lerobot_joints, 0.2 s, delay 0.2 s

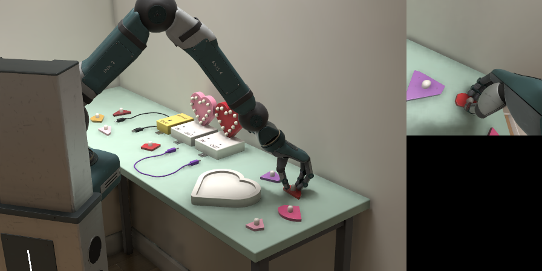R joints 65 37 110 -3 0, 315 -511 24, -1 1 -100, 42 -91 -1, 16, tips 15 32 124, 24 62 125, 6 62 125. Torso joints 558. Base. Camera -1164 -742 775, 88 28 -38, 29 -96 -3
{"j1.pos": 65.0, "j2.pos": 37.0, "j3.pos": 109.7, "j4.pos": -2.9, "j5.pos": 0.0, "grip.pos": 16, "thumb_x.pos": 15.3, "thumb_y.pos": 31.6, "thumb_z.pos": 124.2, "index_x.pos": 24.0, "index_y.pos": 62.1, "index_z.pos": 125.2, "middle_x.pos": 6.3, "middle_y.pos": 62.4, "middle_z.pos": 125.0, "t1.pos": 557.9, "forward.pos": 0.0, "left.pos": 0.0, "turn_left.pos": 0.0}

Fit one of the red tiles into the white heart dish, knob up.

{"j1.pos": 65.0, "j2.pos": 37.1, "j3.pos": 109.7, "j4.pos": -3.0, "j5.pos": 0.0, "grip.pos": 2, "thumb_x.pos": 15.4, "thumb_y.pos": 38.4, "thumb_z.pos": 124.2, "index_x.pos": 24.1, "index_y.pos": 53.9, "index_z.pos": 125.3, "middle_x.pos": 6.3, "middle_y.pos": 55.4, "middle_z.pos": 125.1, "t1.pos": 557.9, "forward.pos": -0.1, "left.pos": 0.0, "turn_left.pos": 0.0}
